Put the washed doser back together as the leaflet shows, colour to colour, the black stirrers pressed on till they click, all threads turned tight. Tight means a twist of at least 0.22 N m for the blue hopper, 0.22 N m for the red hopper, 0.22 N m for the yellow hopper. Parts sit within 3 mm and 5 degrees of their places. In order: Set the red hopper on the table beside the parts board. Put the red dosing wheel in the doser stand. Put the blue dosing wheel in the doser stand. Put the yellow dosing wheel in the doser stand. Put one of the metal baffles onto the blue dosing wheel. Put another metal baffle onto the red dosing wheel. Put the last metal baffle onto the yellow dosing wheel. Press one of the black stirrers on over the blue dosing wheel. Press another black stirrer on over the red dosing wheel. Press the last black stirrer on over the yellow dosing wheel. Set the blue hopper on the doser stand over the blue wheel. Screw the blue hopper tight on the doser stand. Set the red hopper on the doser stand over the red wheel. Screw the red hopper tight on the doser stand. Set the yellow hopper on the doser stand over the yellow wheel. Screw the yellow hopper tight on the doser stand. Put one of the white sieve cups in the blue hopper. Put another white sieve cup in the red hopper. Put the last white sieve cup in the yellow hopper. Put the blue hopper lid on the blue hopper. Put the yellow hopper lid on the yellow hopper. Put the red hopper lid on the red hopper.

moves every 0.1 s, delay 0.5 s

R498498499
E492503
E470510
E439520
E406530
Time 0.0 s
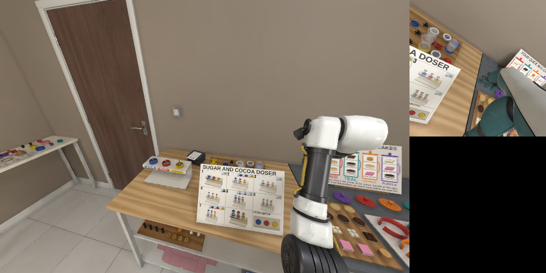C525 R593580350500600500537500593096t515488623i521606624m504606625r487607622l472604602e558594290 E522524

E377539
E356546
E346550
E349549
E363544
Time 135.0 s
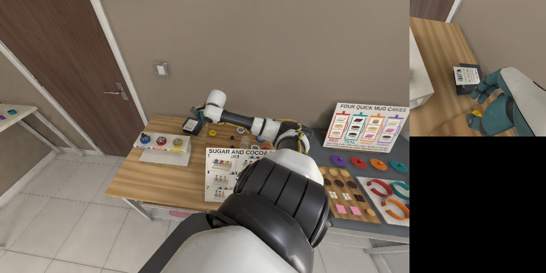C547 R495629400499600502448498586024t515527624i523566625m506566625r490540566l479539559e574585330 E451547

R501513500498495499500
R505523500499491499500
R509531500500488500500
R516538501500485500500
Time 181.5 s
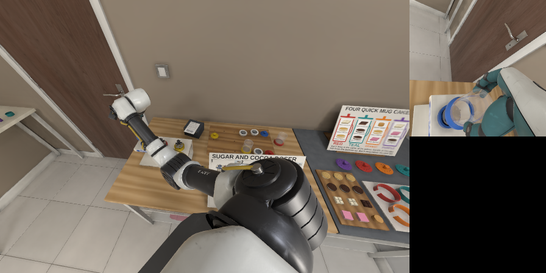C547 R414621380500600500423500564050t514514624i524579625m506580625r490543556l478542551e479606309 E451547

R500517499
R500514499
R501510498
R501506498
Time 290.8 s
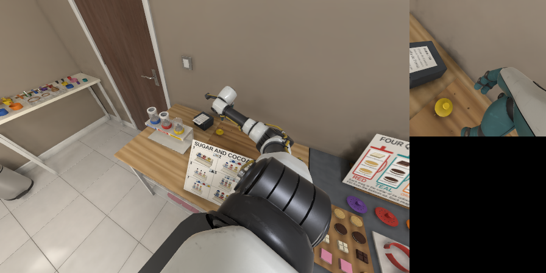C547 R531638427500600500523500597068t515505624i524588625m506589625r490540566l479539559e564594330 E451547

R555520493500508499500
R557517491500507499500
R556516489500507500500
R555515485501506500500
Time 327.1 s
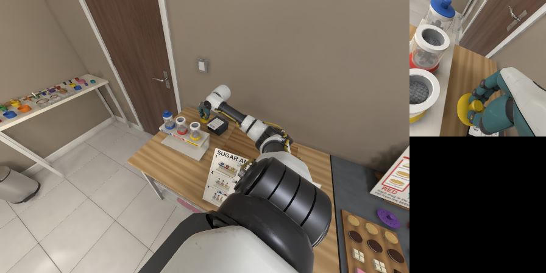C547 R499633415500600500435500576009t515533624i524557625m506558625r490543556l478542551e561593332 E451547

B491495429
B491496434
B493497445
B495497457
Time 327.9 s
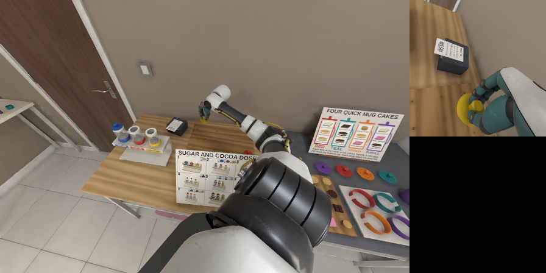C547 R499633415500600500435500576009t515533624i524557625m506558625r490543556l478542551e559593333 E451547

hold
hold
hold
R495494498500499500500
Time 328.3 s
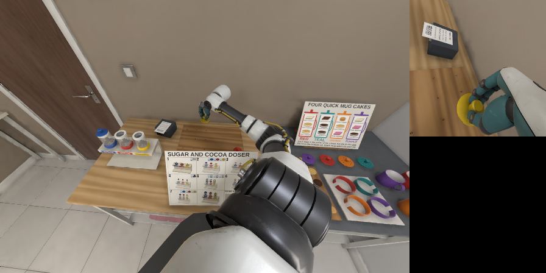C547 R499633415500600500435500576009t515533624i524557625m506558625r490543556l478542551e561593332 E451547

R487489497500498500500
R477481496500496500500
R469475496500494500500
R460470495500492500500
R453469493500491500500
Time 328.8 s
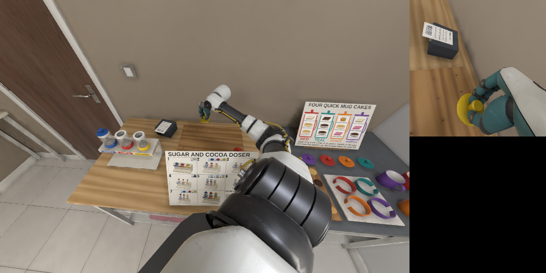C547 R499633415500600500435500576009t515533624i524557625m506558625r490543556l478542551e562593332 E451547

R449470490500491500500
R447474488500492500500
R445479485500492500500
R445483482501493500500
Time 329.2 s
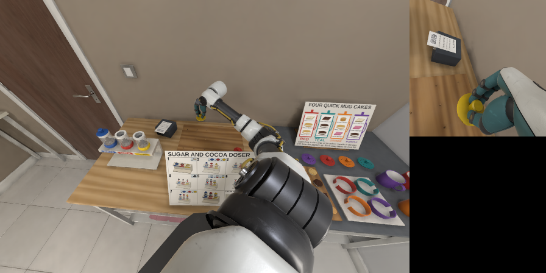C547 R492627414500600500431500573009t515533624i524557625m506558625r490543556l478542551e554596333 E451547

R445488477501493500500
R446492473500493500500
R449496469500493500500
R450498466500494500500
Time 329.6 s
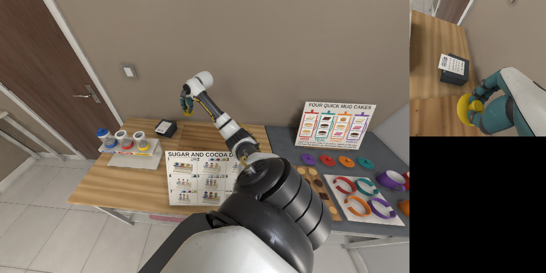C547 R473616411500600500423500564009t515533624i524557625m506558625r490543556l478542551e532601336 E451547

R451500464500494500500
R452501463500494500500
R453503462500494500500
R454506462500493500500
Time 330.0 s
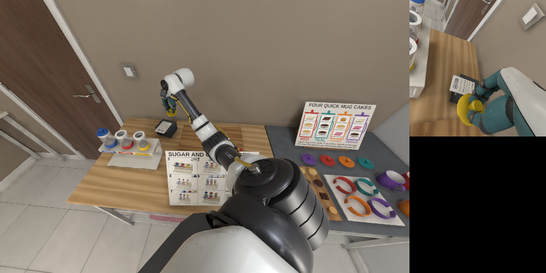C547 R451612402500600500417500556009t515533624i524557625m506558625r490543556l478542551e510602332 E451547

R461512467500493500500i499494498m499494497
R469516474501494500500
R480518483500496500500
R489515491500497501500
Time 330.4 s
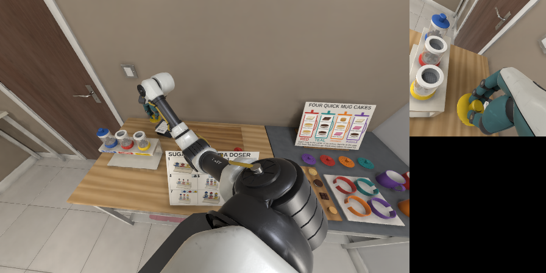C547 R432612389500600500413500549009t515533624i524557625m506558625r490543556l478542551e493604324 E451547

R497509496
hold
hold
hold
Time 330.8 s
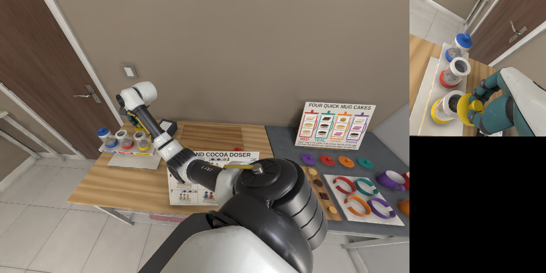C547 R417617377500600500409500541009t515533624i524557625m506557625r490543556l478542551e482605314 E451547

hold
hold
hold
hold
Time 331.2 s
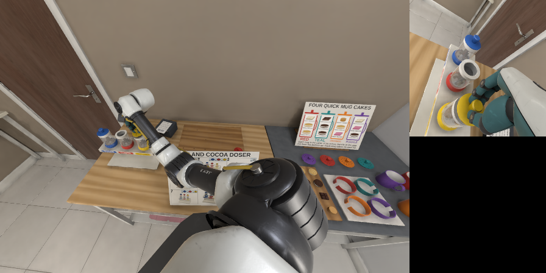C547 R414621374500600500408500539009t515533624i524557625m506557625r490543556l478542551e481607311 E451547

R500499500
R500501500
R500504500m500495498
R500507499
R500508499
R500506498t500508498i499496498m500496498
R500504498t500503499i500499499m500499499
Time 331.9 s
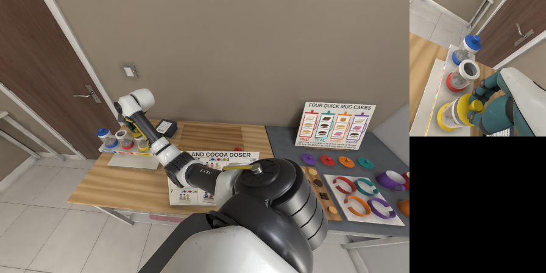C547 R414621374500600500408500539009t515533624i524557625m506557625r490543556l478542551e481607311 E451547

Rt500499500i500501500m500501500
Rt500497500i500503500m500503500
Rt500495500i500505500m500505500
Rt500491500i500512500m500510500r500498504l501498502
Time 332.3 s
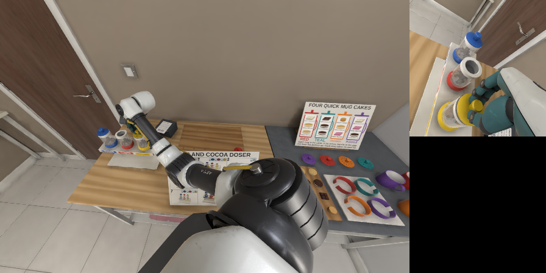C547 R414625375500600500408500539009t515533624i524557625m506557625r490543556l478542551e482608311 E451547

Rt500490500i500513500r500499503l501497503
Rt500490501i500512500m500505500r500498507l500499504
Rt500493501r500500504l500499503
R500496499t500500501r500500504
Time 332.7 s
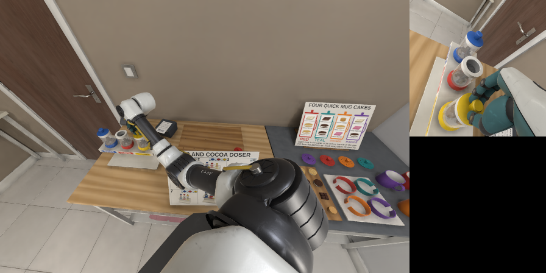C547 R414626375500600500408500539013t515531624i524559625m506560625r490543556l478542551e482608311 E451547

R500489499500500499500t500505500i500499501m501501501r500500502l500500502
R501480499i500496501r500500502
R504472499501499500500i500495500r500500502l501500502
R513469502501497500500t500499500i500498500m500501500r500500502l501500502
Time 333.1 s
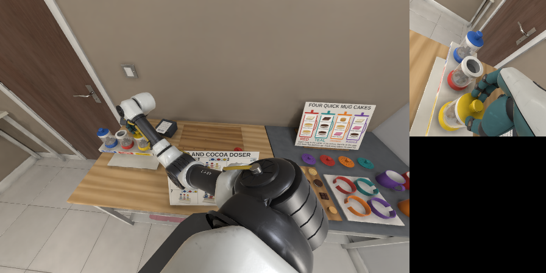C547 R414626375500600500408500539034t515521624i524572625m506568625r490541561l478540555e482608311 E451547

R527467507500496500500t500499500r500499501
R540470512500495500500r500499501l500500502
R549476515500495500500
R554484516500495500500
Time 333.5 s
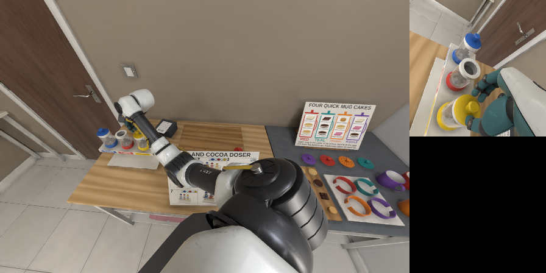C547 R414621375500600500408501539031t515524624i524571626m507569626r490541564l478539557e481607311 E451547

R556491517499496500500
R556495516499496500500
R556499514499496499500
R555504512500497500500
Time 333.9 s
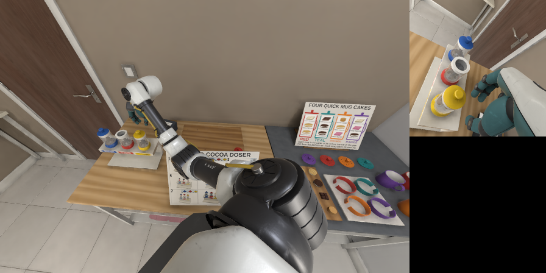C547 R425610379500600501406500533031t515524624i524570626m507570626r490541566l479539559e486605318 E451547

R555509510500497500500
R554515508500497500500
R551522507500497500500
R547530506500496500500
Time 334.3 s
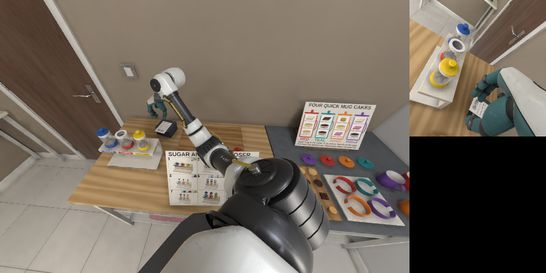C547 R447607386500600500404500528031t515524624i524570626m507570626r490540566l479539560e507605329 E451547

R543535507499495500500
R540539509499495500500
R538540511500495500500
R539539511500494500500
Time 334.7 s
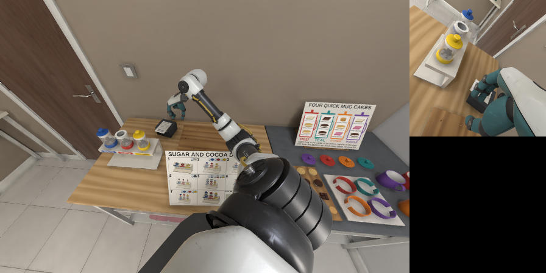C547 R468612391500600501403500524031t515524624i524570626m507570626r490540566l479539560e536601335 E451547

R541537512500493500500
R544535512500492500500
R546533511501492500500
R549529509501493500500
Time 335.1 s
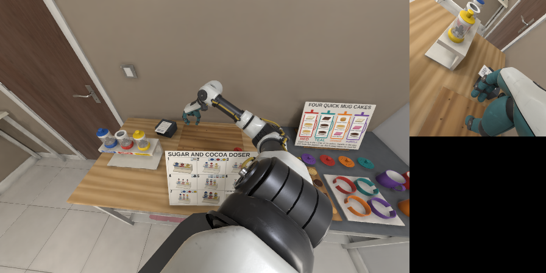C547 R484627394501600500402501517031t515524624i524570626m507570626r490540566l479539560e559592334 E451547

R551527507500493500500
R551524504500494500500
R552522500500494500500
R553520495500494499500
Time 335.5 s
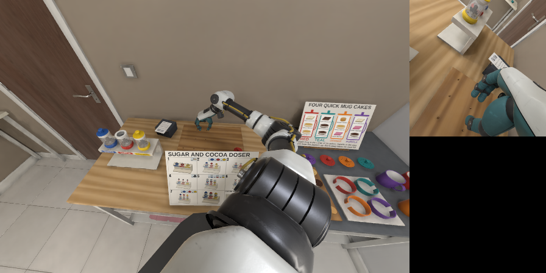C547 R501642400500600500400500507031t515524624i524570626m507570626r490540566l479539560e566588333 E451547

R553520491500494499500
R552520485500495499500
R551519480500496500500
R546518477
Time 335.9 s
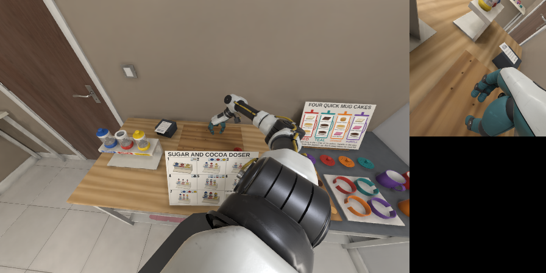C547 R521653403500600500400500499031t515524624i524570626m507570626r490540566l479539560e568586332 E451547

R538519477500500499500
R525518481500503499500
R513515486500505499500
R503509491500504500500
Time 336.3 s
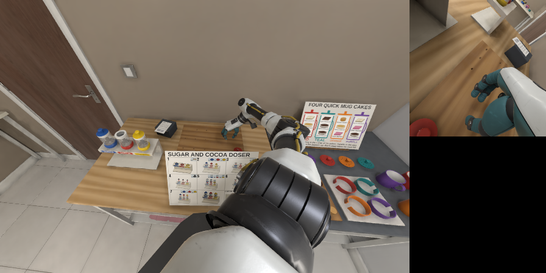C547 R542662400500600500400500491031t515524624i524570626m507570626r490540566l479539560e570584332 E451547

R499504495500503500500
hold
hold
hold
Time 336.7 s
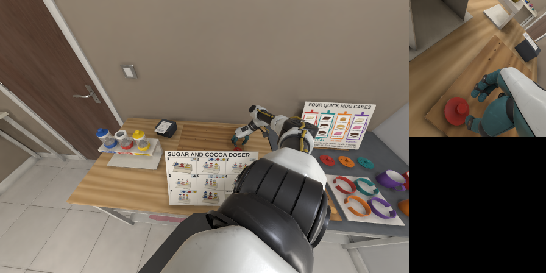C547 R556670393500600500400500493031t515524624i524570626m507570626r490540566l479539560e575582329 E451547

hold
hold
R498497498
R497497497
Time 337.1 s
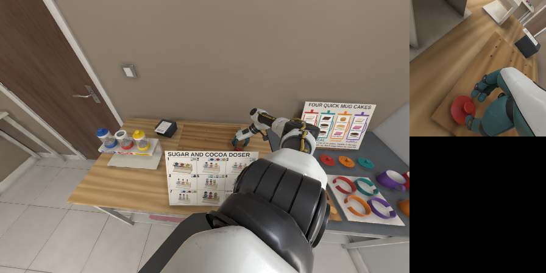C547 R556672392500600500400500496031t515524624i524570626m507570626r490540566l479539560e576582328 E451547

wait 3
R499501499
R498504499
R498509498
R498512498
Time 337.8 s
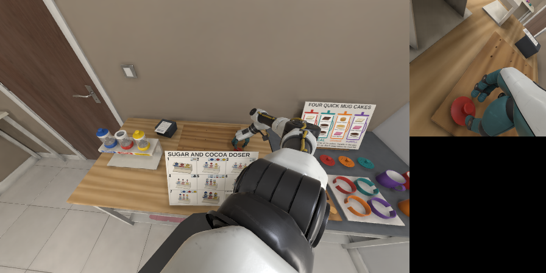C547 R556672392500600500400500496031t515524624i524570626m507570626r490540566l479539560e577582328 E451547

R499513498
R498511498t500505500i500494500m500494500
R498507498
R498503497t500505500i500494500m500494500
Rt500504500i500494500m500494500
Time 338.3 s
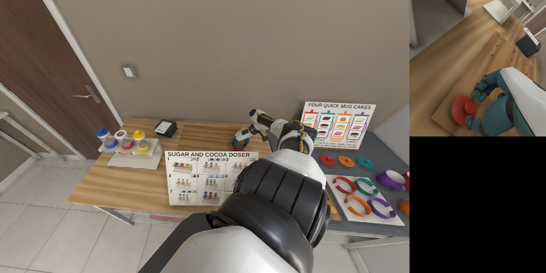C547 R556674392500600500400500496031t515524624i524570626m507570626r490540566l479539560e575585328 E451547

Rt500504500i500494500m500494500
Rt500504500i500494500m500494500
Rt500504500i500493500m500494500
Rt499500500i500493500m500499500
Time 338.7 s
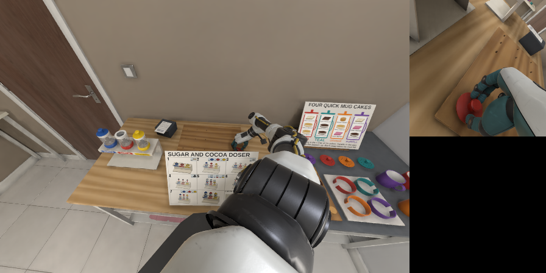C547 R556680392500600500400500496024t515527624i524566626m507566626r490540566l479539560e570591328 E451547

R499498498t500503499i499498499m500498499
R499498498t500508498i499498498m499497498r500500499l500500499
Rt501508498r500500497l501500497
R499495498t501510497i499497498m500496498
